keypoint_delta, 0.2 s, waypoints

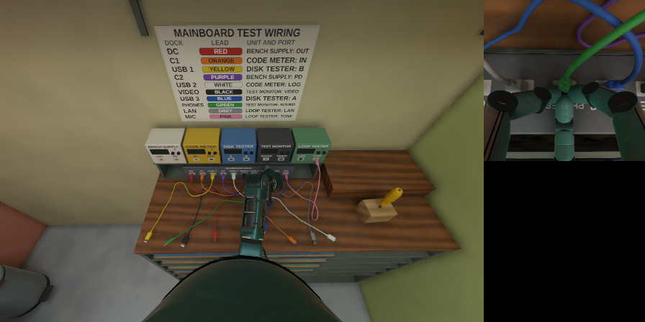R 108 699 514, -2 60 80, -88 -39 27, 1, tips 0 -13 151, 11 6 151, 0 0 145. Base. Head 0 50. Camera 763, 0 77 64, 100 0 0

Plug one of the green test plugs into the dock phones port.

R500502503520509494480491506t500495501i504503501m478513509 B500500500 E500499
